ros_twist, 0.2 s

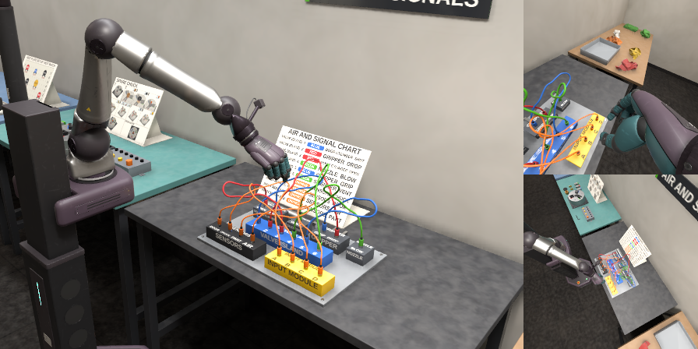R 350 -487 1151, 36 3 -93, 8 -100 0, 13, tips 15 27 125, 15 67 126, 6 44 74, -10 40 66, -21 39 60. Base. Camera -658 -1323 1726, 68 61 -40, 67 -74 2

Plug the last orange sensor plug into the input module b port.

twist: {linear: {x: -0.010, y: 0.015, z: 0.034}, angular: {x: -0.01, y: 0.05, z: 0.00}}
gripper: {position: 0.013}
thumb: {thumb_x: 0.000, thumb_y: 0.000, thumb_z: 0.000}
index: {index_x: 0.000, index_y: 0.000, index_z: 0.000}
middle: {middle_x: 0.000, middle_y: 0.000, middle_z: 0.000}
ring: {ring_x: 0.000, ring_y: 0.000, ring_z: 0.000}
little: {little_x: 0.000, little_y: 0.000, little_z: 0.000}
cmd_vel: {linear: {x: 0.000, y: 0.000}, angular: {z: 0.00}}
